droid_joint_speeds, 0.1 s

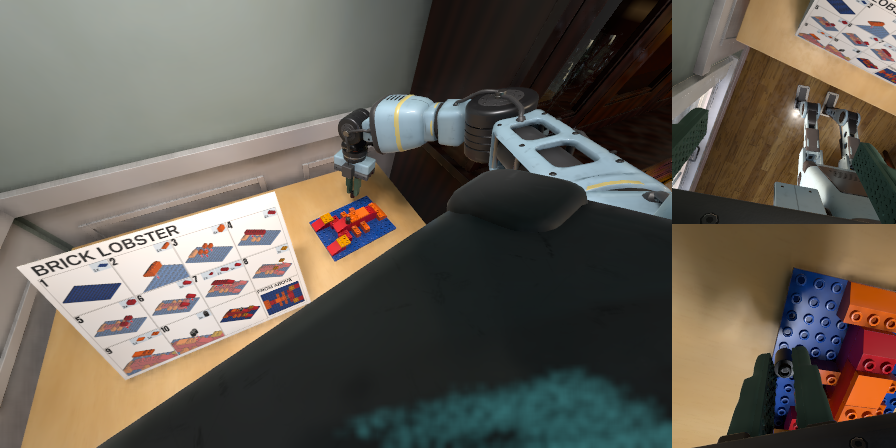R joints 100 47 -102 66 -85 72 -93, 552 -392 64, -9 4 -99, -93 -37 7, 14. L joints 11 140 44 84 -40 112 -150, 371 332 633, 0 0 -100, 0 -100 0, 110. Torso joints 448. Base. Head -35 54. Camera 149 -42 612, 48 -34 -81, -58 -82 0

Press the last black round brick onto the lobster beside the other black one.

[0.07, -0.05, -0.02, 0.30, -0.09, 0.28, -0.87, 1.00, 0.00, 0.00, 0.00, 0.00, 0.00, 0.00, 0.00, 0.00, -0.001, 0.000, 0.000, 0.00, 0.00, 0.00]
